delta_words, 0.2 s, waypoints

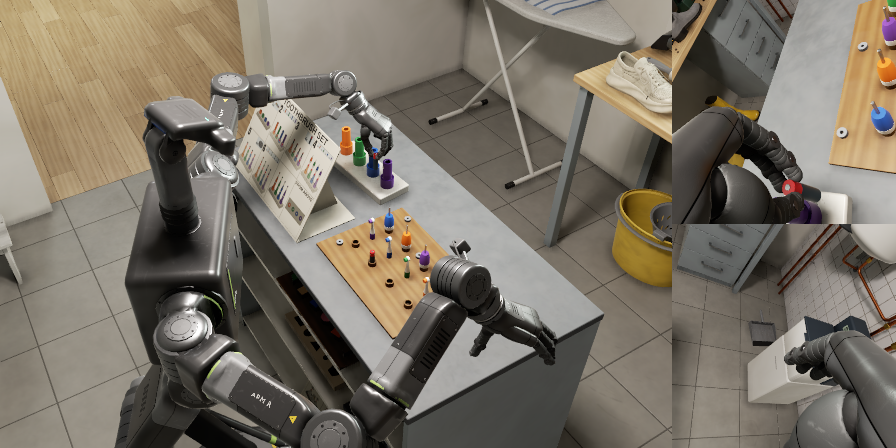R 271 1009 763, 0 100 0, 100 0 4, 96, tips 15 -12 123, 21 106 124, 4 106 125, -13 107 122, -28 104 102. L 77 1215 1594, 0 100 0, -93 0 36, 5, tips 15 -35 124, 24 -56 125, 6 -55 126, -10 -43 56, -22 -42 51. Base. Camera 1398, -2 68 73, 100 3 0

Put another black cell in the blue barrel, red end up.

R right 0 tipaway 0 L left 4 up 3 away 51 ccw 8 close 5t500488496i499504498m499508496r501501500l501501500 B500500500
